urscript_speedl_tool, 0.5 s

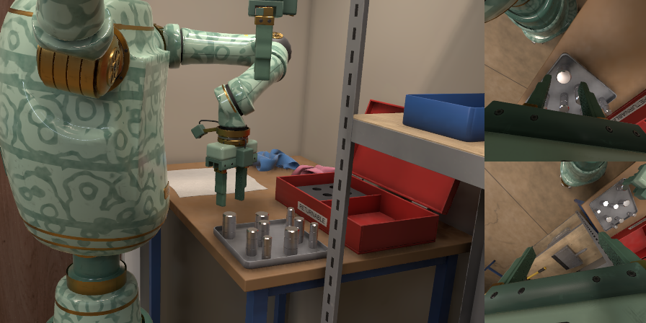R 31 60 788, 0 100 0, 2 0 100, 110. L -9 355 1069, 0 100 0, 66 0 75, 48. Base. Camera 449, 1 25 97, 100 -5 0

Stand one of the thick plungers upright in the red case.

speedl(in_tool([0.000, 0.000, 0.000, 0.00, 0.00, 0.00]), a=5) # right
rq_move(0) # right
speedl(in_tool([0.000, -0.003, 0.023, 0.00, 0.00, 0.00]), a=5) # left
rq_move(144) # left
set_base([0.000, 0.000, 0.000])
